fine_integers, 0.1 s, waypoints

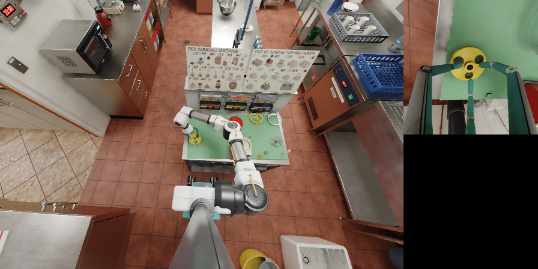R 475 91 938, -6 -29 -96, -19 -94 30, 50, tips 0 -31 199, 27 16 200, -27 15 200. Base. Camera 36 1 2026, 40 2 -92, 6 -100 0
47490,9117,93762,28294,-2783,-388,4956,0,-3115,19943,2683,1556,19998,-2729,1547,19995,0,0,0

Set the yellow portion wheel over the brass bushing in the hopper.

47733,9135,91564,28345,-2883,-438,4909,0,-3144,19977,2694,1555,19992,-2737,1545,19989,-6,15,1
